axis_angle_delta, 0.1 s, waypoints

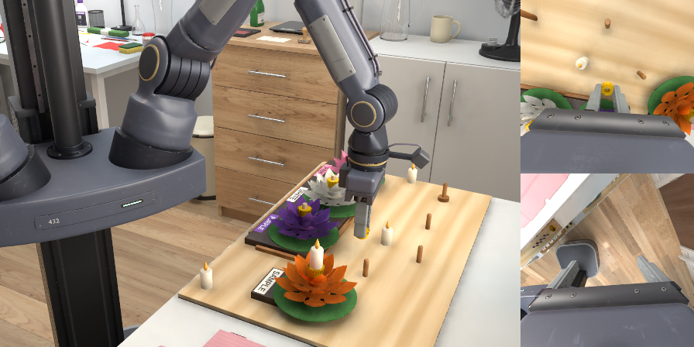R 395 -393 283, 0 0 -100, 0 -100 0, 110. L 408 409 65, 0 0 -100, 63 -77 0, 21. Base. Camera 1106 -193 585, -79 44 -42, 49 87 0

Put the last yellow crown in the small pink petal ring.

right position: -0.1 0.0 0.0; rotation: 0.00 -1.00 0.07 0.1
left position: -3.1 2.2 3.1; rotation: -0.94 0.05 -0.32 0.4; gripper: 1.8
